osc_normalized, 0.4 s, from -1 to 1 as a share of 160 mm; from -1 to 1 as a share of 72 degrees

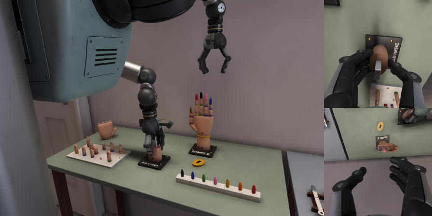R 637 -211 380, 0 0 -100, 0 100 0, 55, tips 0 -37 145, 23 36 146, 0 36 146, -23 36 146. L 455 2 63, 7 -3 -100, -100 1 -7, 38, tips 0 30 144, 23 -20 147, 0 -26 146, -23 -17 146. Base. Camera -251 -394 473, 86 43 -27, 43 -90 -5

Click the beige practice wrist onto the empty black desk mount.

[0.000, 0.000, 0.000, 0.000, 0.000, 0.000, 0.12, 0.000, 0.000, 0.000, 0.000, 0.000, 0.000, 0.000, 0.000, 0.000, 0.000, 0.000, 0.000, 0.000, 0.000, 0.000, 0.000, 0.000, 0.000, 0.28, 0.000, 0.025, 0.002, 0.000, -0.025, 0.002, 0.000, -0.024, 0.002, 0.000, -0.023, 0.003, 0.000, 0.000, 0.000]
